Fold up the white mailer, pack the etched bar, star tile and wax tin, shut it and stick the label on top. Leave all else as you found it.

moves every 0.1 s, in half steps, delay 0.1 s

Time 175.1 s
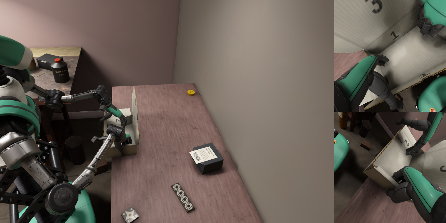C539 R459735450524595481480524595004t515539623i520558623m504558624r488557620l473559609e424691361 L436732500470595490407469480096t515521618i521385619m504384620r488384616l472387596e352710524

R500502500501500502500t505531483i500485493l500499500
R499502498508500502500
R500502496515502503500
R500502496522502502500
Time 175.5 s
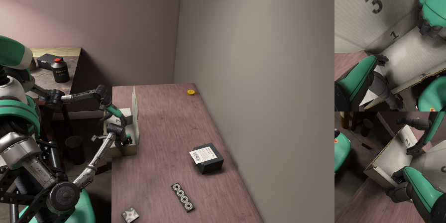C539 R459735450524595481480524595004t515539623i522558623m503558623r488557620l473558609e424691361 L436732500470595490407469480096t515521618i521385619m504385620r487385616l472387596e352710524

R500502496522500504500
R502502495525500505500
R502502495525500505500t504530485i498485494
R502502495522502504500 Lm497500500r508499500
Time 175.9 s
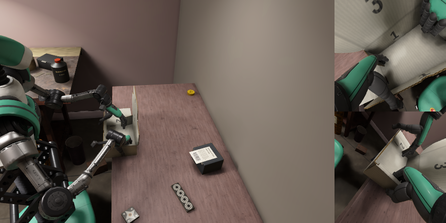C539 R459735450522598496480509597003t515540622i522558623m503558624r488558621l473558609e420689355 L436732500470595490407469480096t515521618i521385619m504385620r487384616l472387596e352710524

R502502495522502504500
R504502495520502503500t505528486i499484493m502489494r501494498
R503502496515502503500
R503500496510502501500l501496499 Lm496500500
